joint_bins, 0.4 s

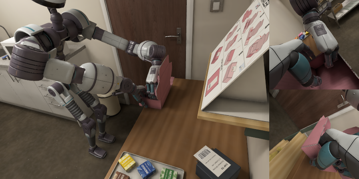R joints 124 39 -136 106 80 -10 -29, 697 -92 867, 43 -4 -90, -4 100 -6, 13, tips 21 41 153, 30 74 154, 6 74 155. L joints 73 22 -50 88 74 -75 -44, 744 -47 933, 12 -3 -99, -2 100 -3, 70, tips 21 -13 153, 30 -104 155, 6 -103 155. Torso joints 492. Base. Camera 1068 -832 1576, -42 70 -58, 90 40 -16

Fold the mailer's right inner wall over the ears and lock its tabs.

127 128 128 128 126 128 129 33 128 128 128 128 128 128 128 128 128 128 130 129 129 129 127 128 116 128 128 128 127 127 128 126 143 127 128 128 128 128
